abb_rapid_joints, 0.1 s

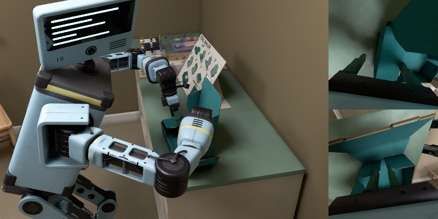R joints 109 39 -85 104 92 -75 151, 491 -106 77, -3 31 -95, -100 -5 2, 25. L joints 104 41 -79 119 75 -85 79, 463 126 83, 15 -17 -97, 4 -98 18, 94. Torso joints 387. Base. Camera 232 -1115 918, 12 84 -53, 98 -17 -5
T_ROB_R: MoveAbsJ [108.9,38.8,-85.2,104.4,92.0,-75.1,151.4], vmax, fine, tool0;
T_ROB_R: g_MoveTo 24.9;
T_ROB_L: MoveAbsJ [104.0,41.5,-79.1,118.9,75.3,-84.6,78.6], vmax, fine, tool0;
T_ROB_L: g_MoveTo 94.4;
Set_torso [387.3];
Set_base [0.0,0.0,0.0];

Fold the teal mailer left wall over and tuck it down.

T_ROB_R: MoveAbsJ [108.5,38.5,-85.6,103.9,91.9,-75.0,151.2], vmax, fine, tool0;
T_ROB_R: g_MoveTo 25.8;
T_ROB_L: MoveAbsJ [103.3,40.5,-78.7,118.5,74.9,-83.4,79.1], vmax, fine, tool0;
T_ROB_L: g_MoveTo 88.2;
Set_base [0.0,-0.1,0.0];
